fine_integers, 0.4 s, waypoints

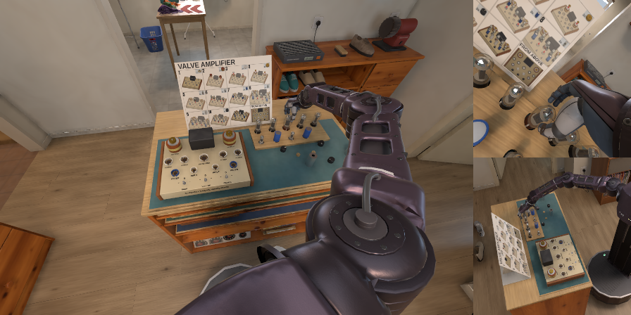R 497 -598 93, 0 0 -100, 91 -42 0, 41, tips 13 14 104, 20 67 105, 5 68 105, -8 34 55, -18 33 50. Base. Head -35 53. Camera 112 -47 613, 50 -34 -80, -57 -82 0
49674,-59782,9273,-26431,-16897,25,4074,1287,1424,10430,1959,6678,10486,531,6837,10489,-824,3421,5457,-1761,3277,4952,0,0,0,-6030,9173

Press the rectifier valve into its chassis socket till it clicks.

49667,-59807,8306,-26498,-16912,-17,4406,1273,1308,10429,1961,6616,10486,532,6660,10487,-828,3367,5590,-1767,3279,4989,1,1,2,-6026,9172
